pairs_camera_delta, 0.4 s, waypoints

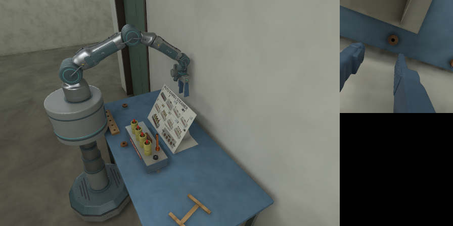R 85 -157 1549, -1 80 60, -50 -52 69, 58. Base. Camera 1009, 1 -80 -60

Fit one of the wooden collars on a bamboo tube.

position x=-1 y=+121 z=+104 rotation rx=+4.1 ry=-0.6 rz=+1.8 | base forward=+0 left=+0 turn_left=+0.0
